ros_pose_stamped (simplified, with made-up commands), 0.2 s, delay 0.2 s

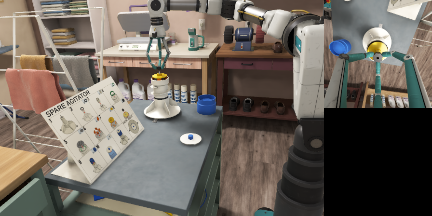R 652 -336 257, 2 1 -100, 94 -33 2, 25, tips 0 -20 198, 16 9 199, -16 9 199. Base. Camera 214 843 586, 32 -86 -41, -95 -32 -7
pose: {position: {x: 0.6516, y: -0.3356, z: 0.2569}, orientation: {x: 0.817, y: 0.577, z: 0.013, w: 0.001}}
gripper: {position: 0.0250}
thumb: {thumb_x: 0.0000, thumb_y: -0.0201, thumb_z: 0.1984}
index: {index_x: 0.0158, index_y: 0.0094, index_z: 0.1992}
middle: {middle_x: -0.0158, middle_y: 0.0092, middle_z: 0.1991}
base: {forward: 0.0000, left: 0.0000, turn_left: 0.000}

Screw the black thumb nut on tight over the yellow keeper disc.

pose: {position: {x: 0.6514, y: -0.3337, z: 0.2548}, orientation: {x: 0.817, y: 0.577, z: 0.013, w: 0.002}}
gripper: {position: 0.0104}
thumb: {thumb_x: 0.0000, thumb_y: -0.0052, thumb_z: 0.1936}
index: {index_x: -0.0048, index_y: -0.0022, index_z: 0.1908}
middle: {middle_x: 0.0052, middle_y: -0.0018, middle_z: 0.1901}
base: {forward: 0.0000, left: -0.0001, turn_left: 0.000}
